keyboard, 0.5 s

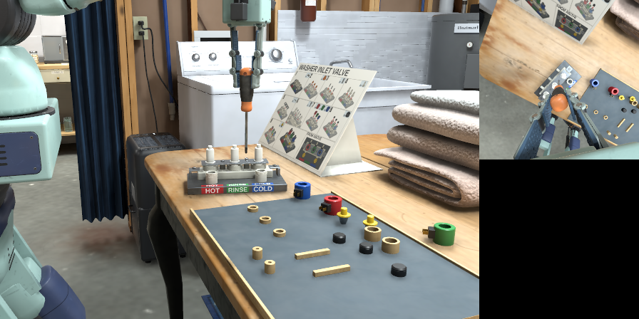R 15 96 1115, 0 100 1, 90 1 -43, 32. Camera 1112, 0 25 97, 100 0 0

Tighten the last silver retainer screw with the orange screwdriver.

> d1 f18 s1 x32
